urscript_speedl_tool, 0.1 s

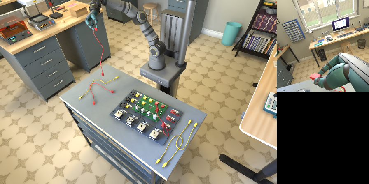R -279 450 949, 46 52 -72, -88 16 -45, 3, tips 13 29 105, 14 51 106, 6 38 53. Base. Camera 1758, -4 73 68, 100 5 0

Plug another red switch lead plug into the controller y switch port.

speedl(in_tool([0.000, 0.000, 0.000, 0.00, 0.00, 0.00]), a=5)
rq_move(255)
set_thumb([0.000, 0.000, 0.000])
set_index([0.000, 0.000, 0.000])
set_middle([0.000, 0.000, 0.000])
set_base([0.000, 0.000, 0.00])
